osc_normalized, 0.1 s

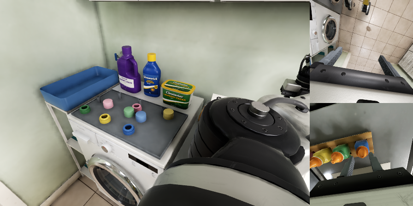R -176 -730 155, 0 0 -100, -100 6 0, 44. L 379 140 451, 0 0 -100, 0 100 0, 110. Base. Head -63 34. Camera 80 -79 514, 37 -74 -56, -89 -45 0

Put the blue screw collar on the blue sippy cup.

[0.101, 0.026, 0.031, -0.001, 0.000, 0.014, 0.20, 0.000, 0.000, 0.000, 0.000, 0.000, 0.000, -1.00, 0.000, 0.000, 0.000, 0.000, 0.000]
